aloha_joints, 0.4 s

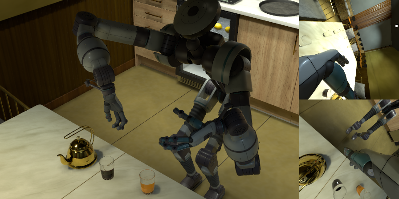R joints 152 41 -112 109 -66 64 55, 722 -73 932, 61 29 -74, -79 9 -61, 0, tips 83 118 98, 33 101 130, 7 105 137. L joints 67 29 18 117 72 -77 95, 745 303 1131, 31 -94 11, -89 -25 38, 119, tips 21 13 152, 30 -130 154, 6 -130 154. Torso joints 284. Camera 1730 1066 2050, -63 -56 -54, -65 76 -2
[1.162, 0.503, 0.312, 2.048, 1.261, -1.347, 1.652, 1.00, 0.021, 0.013, 0.152, 0.030, -0.130, 0.154, 0.006, -0.130, 0.154, 2.645, 0.716, -1.961, 1.911, -1.149, 1.122, 0.953, 0.00, 0.083, 0.118, 0.098, 0.033, 0.101, 0.130, 0.007, 0.105, 0.137, 0.284]

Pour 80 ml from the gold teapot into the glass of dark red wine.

[1.162, 0.503, 0.312, 2.048, 1.261, -1.347, 1.651, 1.00, 0.021, 0.013, 0.152, 0.030, -0.130, 0.154, 0.006, -0.130, 0.154, 2.701, 0.560, -2.059, 1.931, -1.454, 1.324, 0.836, 0.00, 0.083, 0.118, 0.099, 0.033, 0.100, 0.130, 0.007, 0.105, 0.138, 0.284]
